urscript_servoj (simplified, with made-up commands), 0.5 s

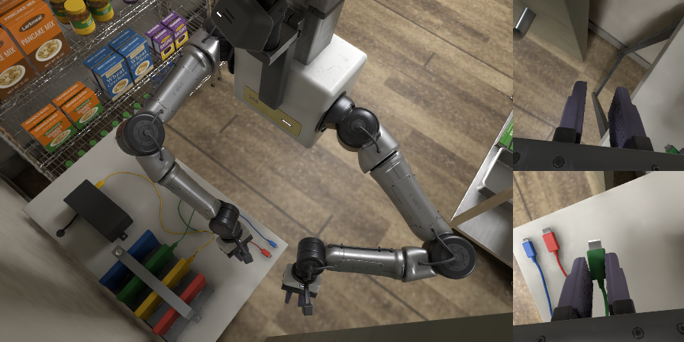R joints 91 -5 -126 95 -112 29 -146, 411 166 101, 8 46 -88, 99 -16 0, 17. L joints 64 75 -85 132 41 -77 89, 427 371 188, 45 21 -87, 42 -91 0, 26. Torso joints 451. Base. Camera 629 298 1267, -37 -21 -91, -63 78 7
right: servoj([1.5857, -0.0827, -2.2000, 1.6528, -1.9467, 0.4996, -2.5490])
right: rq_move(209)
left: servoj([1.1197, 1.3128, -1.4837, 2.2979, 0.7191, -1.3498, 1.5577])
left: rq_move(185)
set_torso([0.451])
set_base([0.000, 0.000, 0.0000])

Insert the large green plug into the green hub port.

right: servoj([1.5548, 0.2376, -2.1260, 1.9496, -2.3085, 0.7528, -2.0685])
right: rq_move(255)
left: servoj([1.1405, 1.3128, -1.5084, 2.2975, 0.7185, -1.3458, 1.5635])
set_torso([0.452])
set_base([0.000, 0.000, 0.0001])
